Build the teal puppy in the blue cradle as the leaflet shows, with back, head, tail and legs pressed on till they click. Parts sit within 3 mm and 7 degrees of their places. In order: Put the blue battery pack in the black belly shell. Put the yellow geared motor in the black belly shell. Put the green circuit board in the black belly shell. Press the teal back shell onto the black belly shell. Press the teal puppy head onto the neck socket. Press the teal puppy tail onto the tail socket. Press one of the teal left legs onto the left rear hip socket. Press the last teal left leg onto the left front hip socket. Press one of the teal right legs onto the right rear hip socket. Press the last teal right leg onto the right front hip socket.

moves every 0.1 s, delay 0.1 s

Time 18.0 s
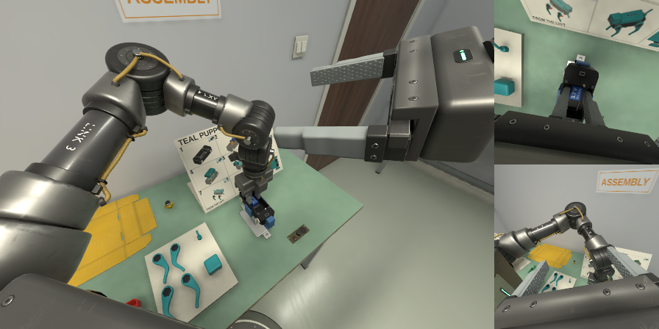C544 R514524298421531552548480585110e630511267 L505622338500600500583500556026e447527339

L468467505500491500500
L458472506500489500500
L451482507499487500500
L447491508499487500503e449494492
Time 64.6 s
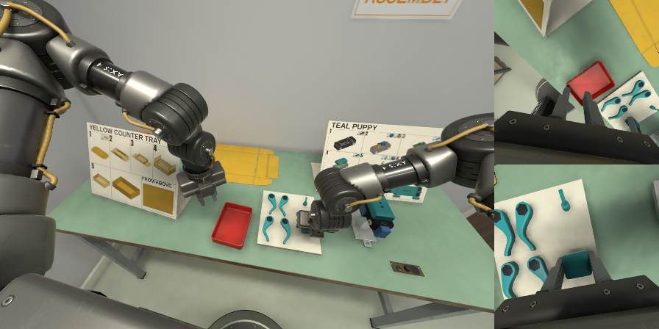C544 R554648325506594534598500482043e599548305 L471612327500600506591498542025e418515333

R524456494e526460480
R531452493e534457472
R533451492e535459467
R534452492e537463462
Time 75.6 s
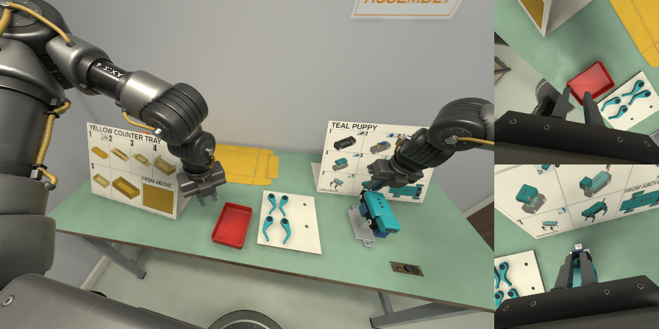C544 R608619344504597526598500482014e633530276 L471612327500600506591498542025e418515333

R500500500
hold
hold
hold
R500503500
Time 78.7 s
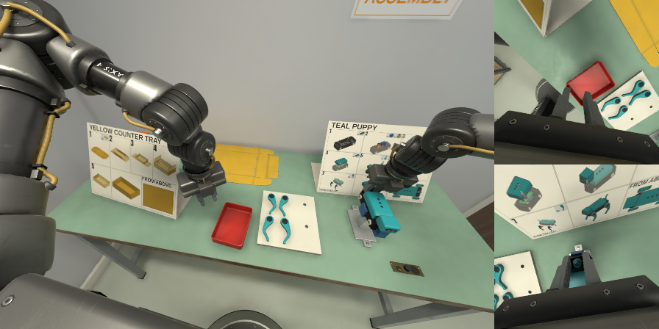C544 R608624344504596526598500482023e633533277 L471612327500600506591498542025e418515333

R499474500
R496464499499499500505
R490463497498499500508
R477464495495498500500e483473505
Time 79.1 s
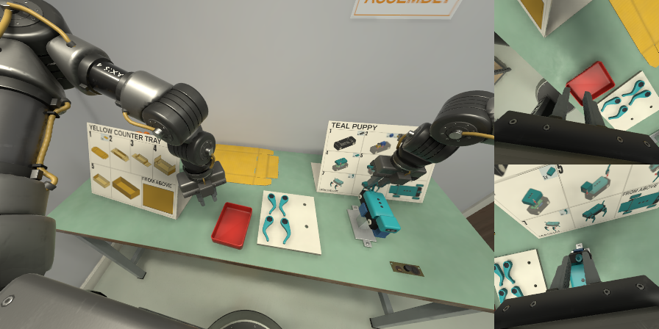C544 R606611344504597525599500483031e632526275 L471612327500600506591498542025e418515333

R463469493493497500505e474473512
R453478492491496500500
R448488491490496500500
R447495491490496500500
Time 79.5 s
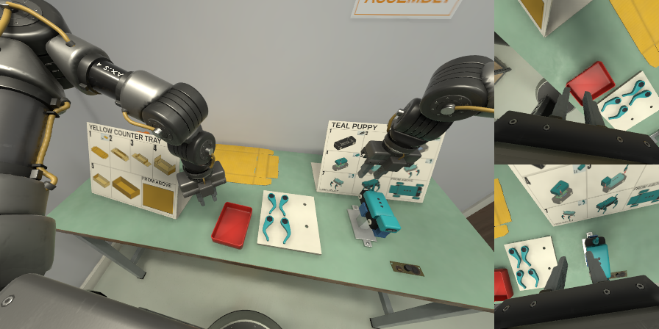C544 R592602341503599516599499487036e624518279 L471612327500600506591498542025e418515333

R446499490490496501504
R447500490490496501500
R446501489489496501503e458493522
R445504489489496501500e455494521
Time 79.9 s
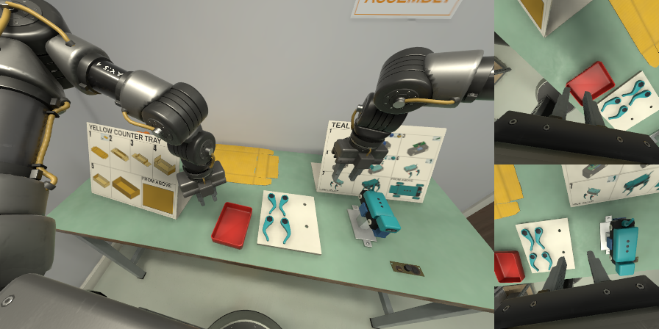C544 R567601337501600500600499494043e605515292 L471612327500600506591498542025e417515333

R447507490490496501503
R451517491491496501500
R457527492492496501503
R465538493493497501500
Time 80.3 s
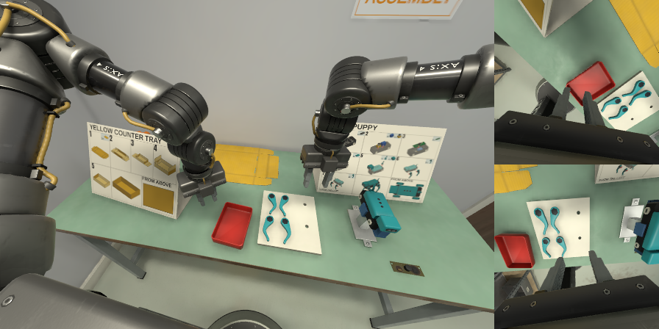C544 R549606334501599488600499499049e592516299 L471612327500600506591498542025e418515333

R472544495495498501503
R478549496497498500500
R483550497497498500500
R487548497
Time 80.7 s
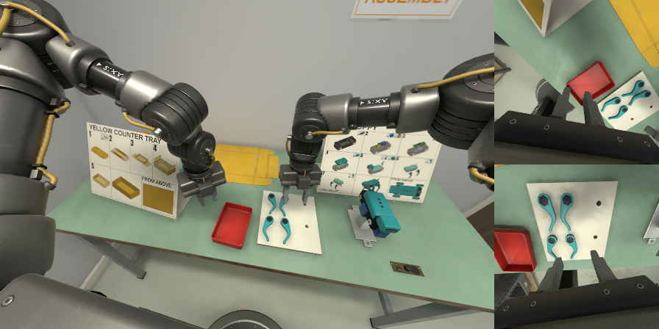C544 R538624332501598482600499502052e581529307 L471612327500600506591498542025e418515333

R489542498498500501500
R494528498
R498513499500500500505
R500504500
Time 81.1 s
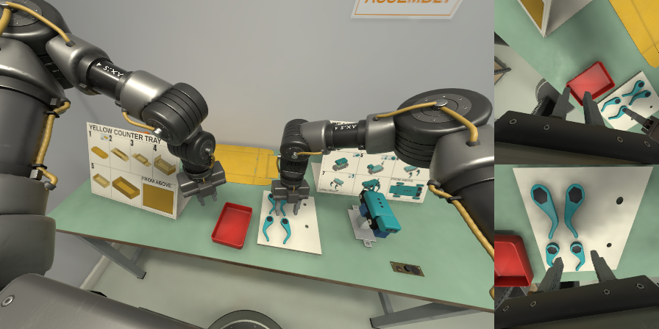C544 R534639331501598479600500503052e576542311 L471612327500600506591498542025e418515333

hold
R500501500500500500497
hold
hold
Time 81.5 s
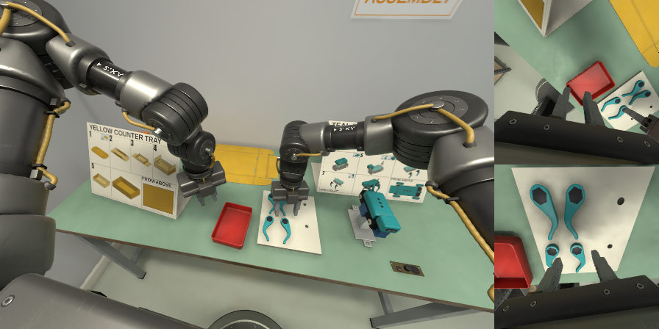C544 R534640331501598479600500503054e576542311 L471612327500600506591498542025e418515333

hold
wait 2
R500507497502502500488
R500515494503503500487
R501521493502503500500e504511501
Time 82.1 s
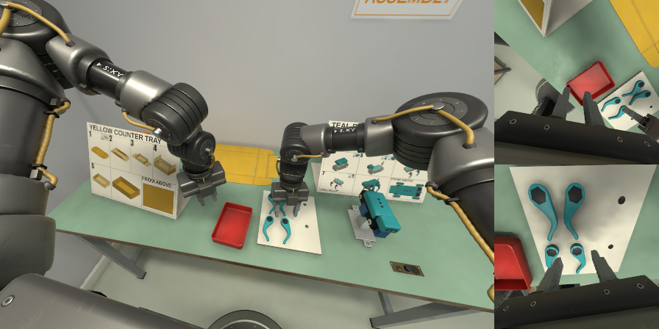C544 R534642331501598480600500501047e577543311 L471612327500600506591498542025e418515333

R501521495
R500517497
R500512498
R500507499
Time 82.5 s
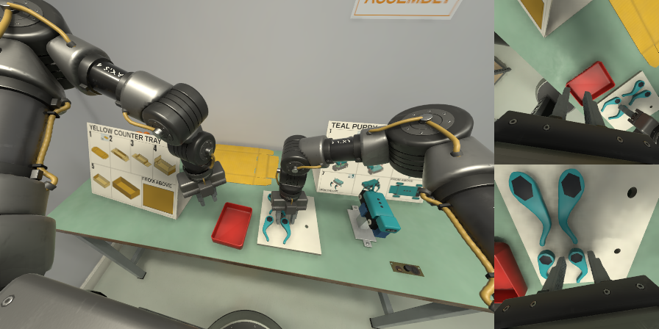C544 R534649329500598481600500499041e577548311 L471612327500600506591498542025e418515333

hold
hold
R500499500500500500478
hold
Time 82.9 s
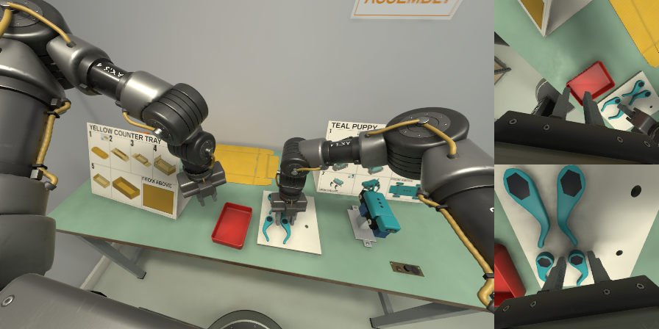C544 R534651329500598481600500499041e577549312 L471612327500600506591498542025e418515333

hold
hold
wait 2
R501488500
R503475501502499501500
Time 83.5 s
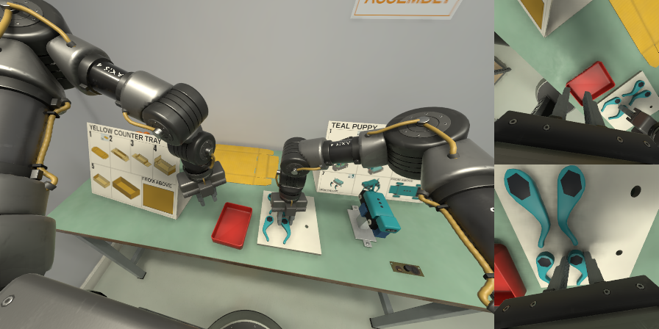C544 R534650328500598481600500499029e577548311 L471612327500600506591498542025e418515333

R511462505506495504500
R520457508510491507500
R527454511512489508500
R529455512513489509500
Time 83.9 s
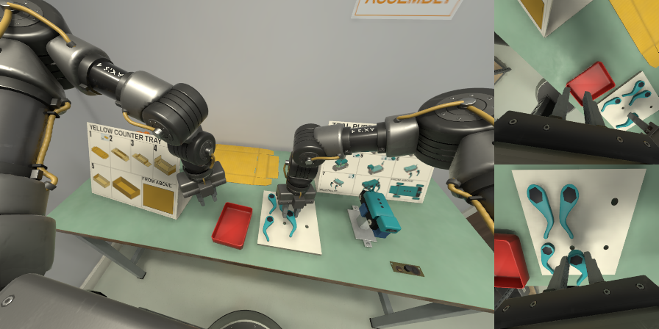C544 R538637330496599489600504506029e587539308 L471612327500600506591498542025e418515333

R530455513513488509500
R532456513514488509500
R533458512513489508500e548478464
R536460512513489508500e547483461
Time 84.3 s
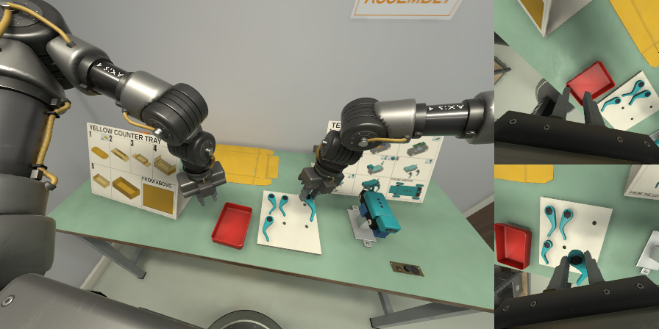C544 R550619335485599507596513524029e607527296 L471612327500600506591498542025e418515333

R538463512513488509500e547490459
R540466511514488509500
R542473508513488509500
R544479505513488509500
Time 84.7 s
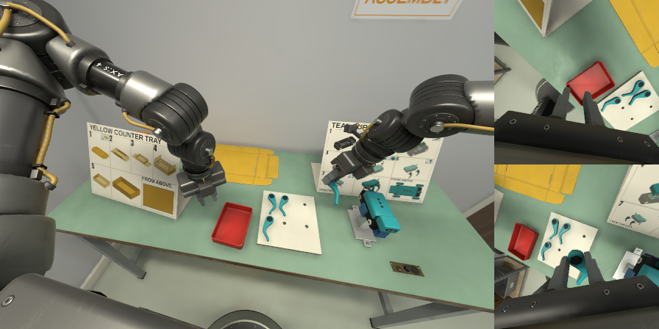C544 R566603340471593522589518542029e626522280 L471612327500600506591498542025e418515333

R545486502512488509500
R546492499512488509500
R546497497512487510500
R546500496513487510500
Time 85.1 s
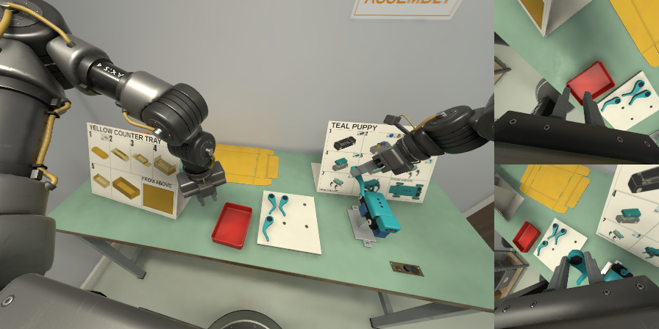C544 R586597341453582532576519562029e645531258 L471612327500600506591498542025e418515333

R545501496513488510500e519520469
R543500496513488509500
R542500497513488509500
R541501498513488509500
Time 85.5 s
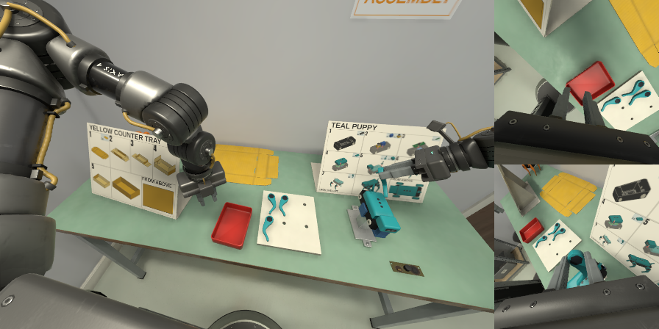C544 R602597339439570536563516576029e650537249 L471612327500600506591498542025e417515333

R540503500513488509500
R537508501513488509500
R531517502513488509500
R525527502513488509500
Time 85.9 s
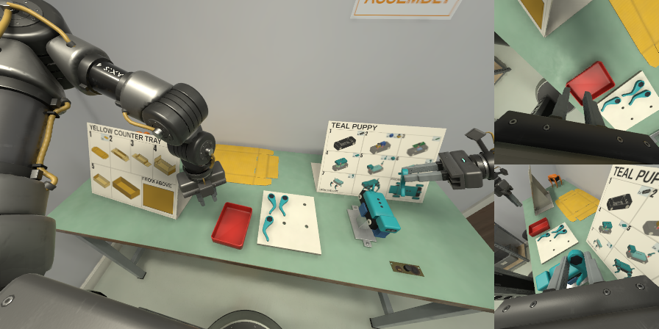C544 R621599338423553535545506589029e651546249 L471612327500600506591498542025e417515333

R518536501513488509500
R511543500513488509500
R503547498512489510500
R496546497512489511500
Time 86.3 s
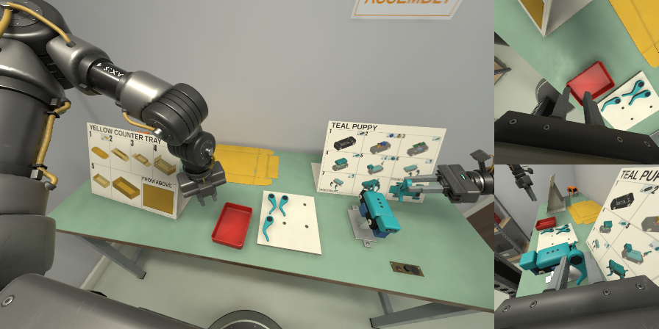C544 R627614338412537529529494596029e648563259 L471612327500600506591498542025e418515333

R488540497511490510500
R483531499509492508500
R484518500505496505500
R489507500
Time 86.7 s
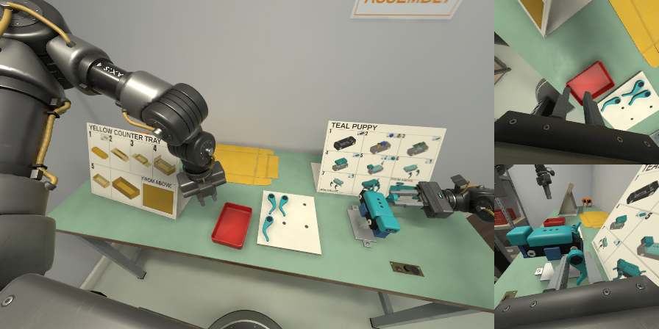C544 R623628337405523522518484597029e641579266 L471612327500600506591498542025e417515333

R495500500500500500500
R498499500
hold
hold
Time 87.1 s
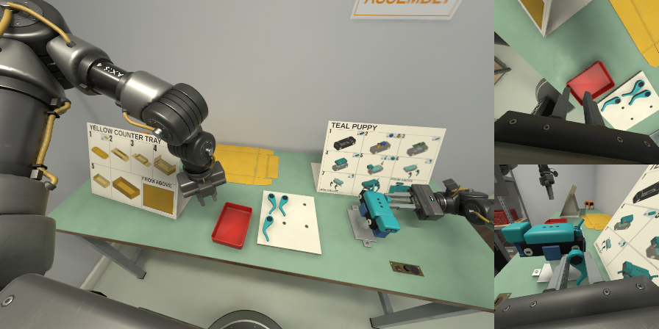C544 R621630338404521521518482597029e641581266 L471612327500600506591498542025e418515333

hold
hold
hold
R494501501500501499500
R489502502500502498500
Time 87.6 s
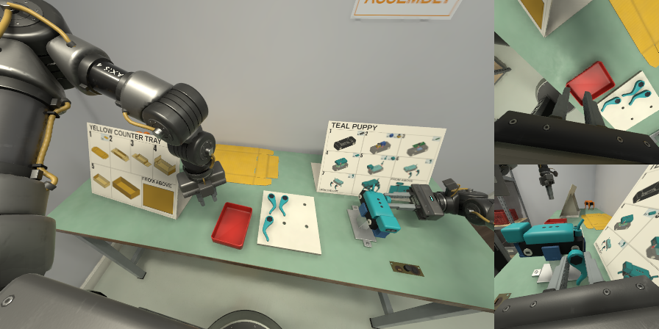C544 R621630338405521521518483597029e641580266 L471612327500600506591498542025e418515333

R488502502
R491500501
R493500501
R491499502
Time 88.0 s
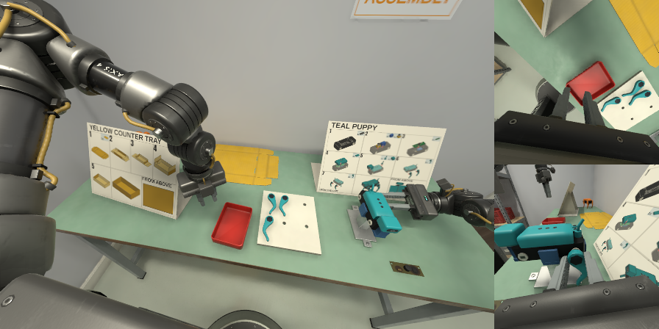C544 R617630339405523523519482597029e643579264 L471612327500600506591498542025e417515333

R489499502
R487499502
R487499502
R486499503 L497500500
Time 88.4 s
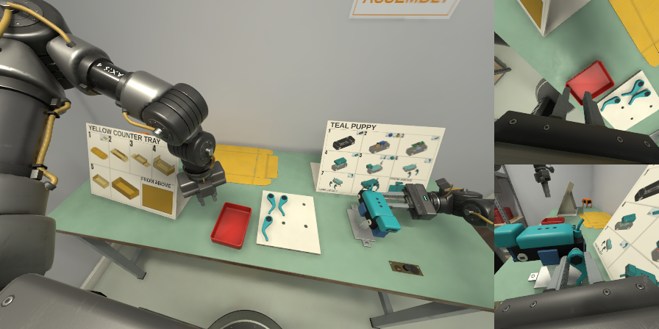C544 R616630339406523524520482596029e642578263 L471612327500600506591498542025e417515333

hold
hold
hold
R493499501
R500499500
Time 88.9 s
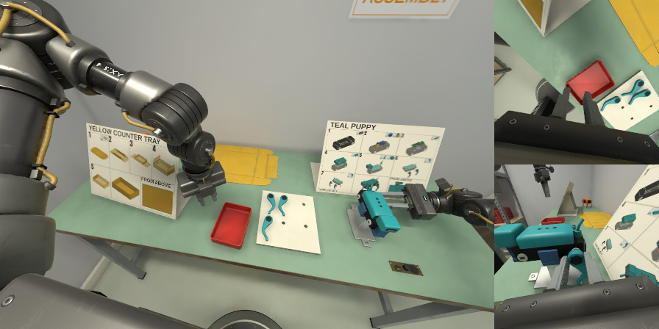C544 R616630339406523524520482596029e642578263 L470612327499600506591498542025e416515333

R505499499
R509500498
R509500498 L501500500
R506501498 L502500500
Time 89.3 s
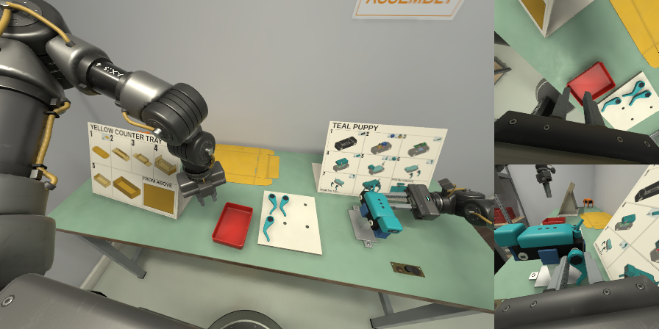C544 R619630338405523523519482597029e643580264 L471612327500600506591498542025e418515333

R502500499
R500500499 L500500500
R499499500
hold
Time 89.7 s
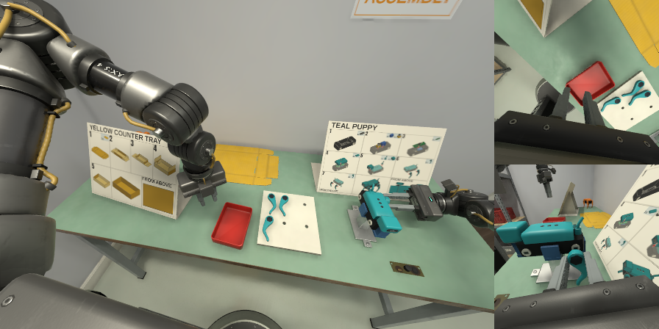C544 R620630338405522523519482597029e642580264 L471612327500600506591498542025e418515333

R499500501 L499500500
hold
hold
hold
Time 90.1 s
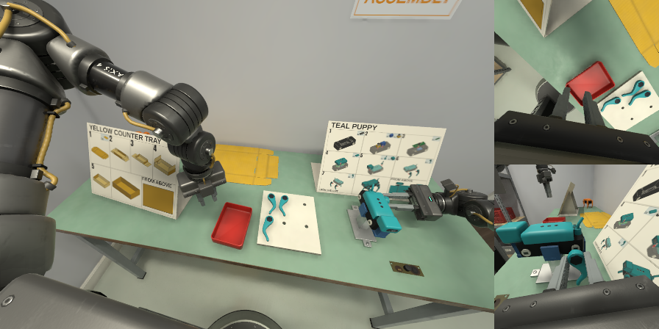C544 R620630338405522523519482597029e642580265 L471612327500600506591498542025e417515333

hold
R495500502500498500500
R490500503500497500500
R488499504500497500500
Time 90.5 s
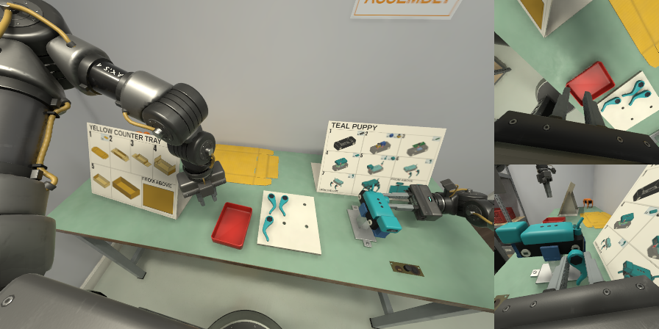C544 R619630338405522522518482597029e642580265 L471612327500600506591498542025e417515333

R491499502
R491499501
R488499501
R485499502
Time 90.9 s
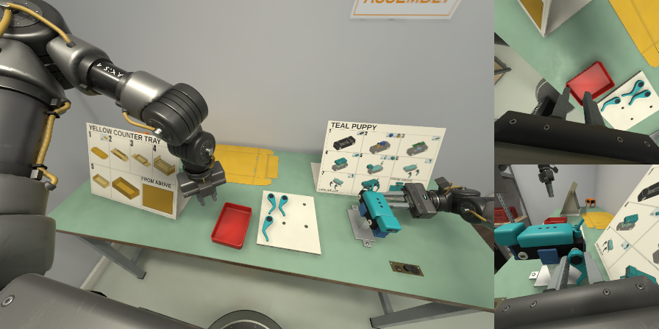C544 R616630339405523520516482597029e641579266 L471612327500600506591498542025e417515333

R482499503 L497500500
hold
R482499503
L495501500
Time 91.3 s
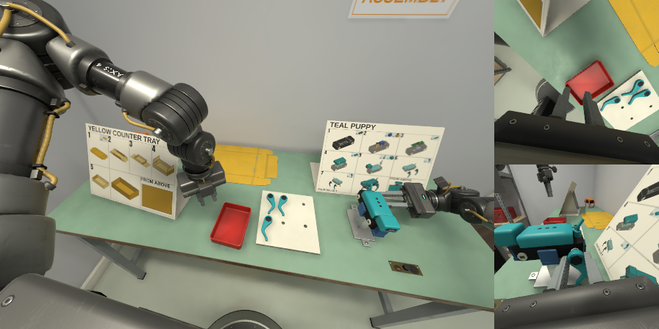C544 R615630339405523521517482597029e640579266 L470612327499600506591498542025e416515333

hold
L496501500
R488499502
R497500500
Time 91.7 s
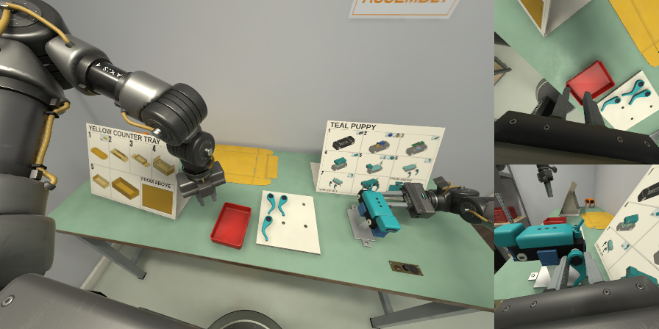C544 R615630339405523520517482597028e641579266 L470612327499600506591498542025e416515333

R504500499 L498500501
R508500499
R509500499
R507501498 L502500500
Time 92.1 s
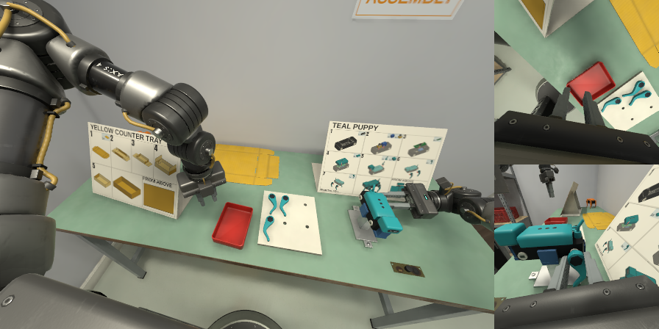C544 R619630339405523519516482597028e641581267 L471612327500600506591498542025e418515333

R504500498
hold
hold
R499500500
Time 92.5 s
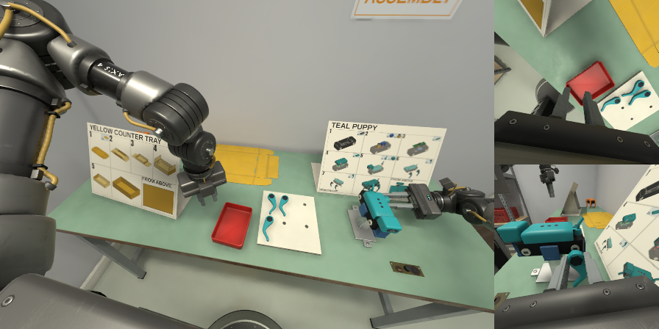C544 R620630338405522520516482597028e640581267 L471612327500600506591498542025e418515333

hold
R499500501 L499500499
R499500501
L499500500
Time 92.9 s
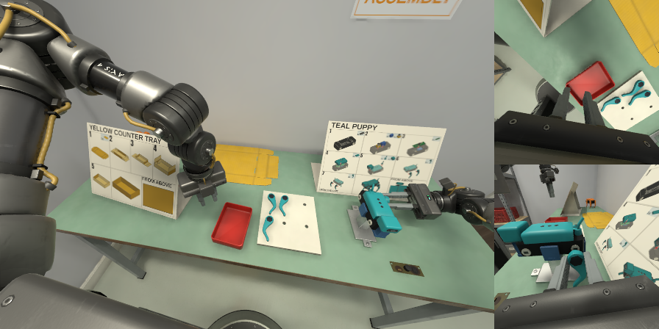C544 R619630338405522519516482597028e640581267 L471612327500600506591498542025e418515333

hold
hold
R499500500502500500500
R497499500504500501500
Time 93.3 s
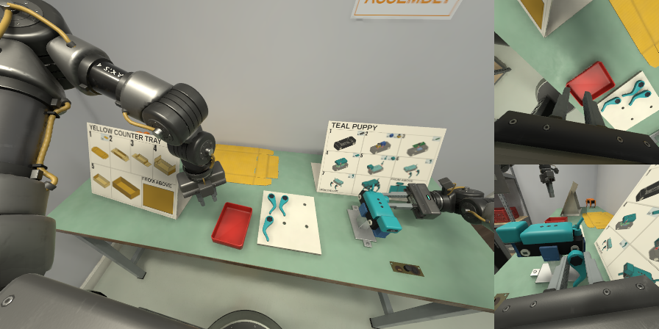C544 R619630339405522519516482597028e640581267 L471612327500600506591498542025e418515333

R495499501505500501500
R495499501505499501500
R495499501505499501500
R495499501504500502500
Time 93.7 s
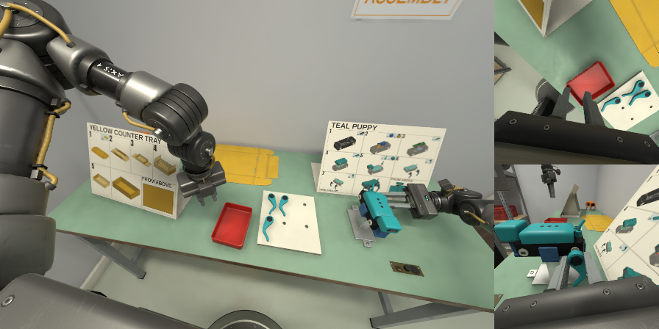C544 R618630339404520520515477596028e640582266 L471612327500600506591498542025e418515333

R494499501
R492499501
R490500501
R488500502
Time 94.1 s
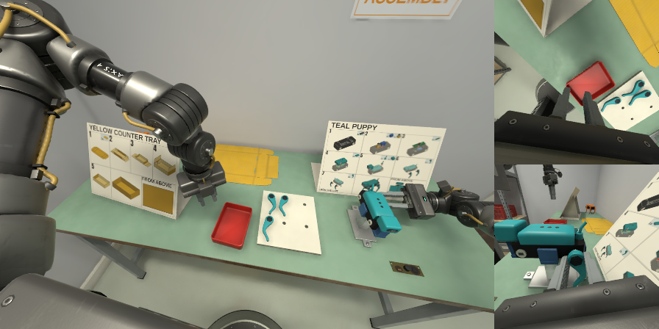C544 R616630339404518521516473595028e640582265 L471612327500600506591498542025e417515333

R486501503
R487501503
hold
R487501503
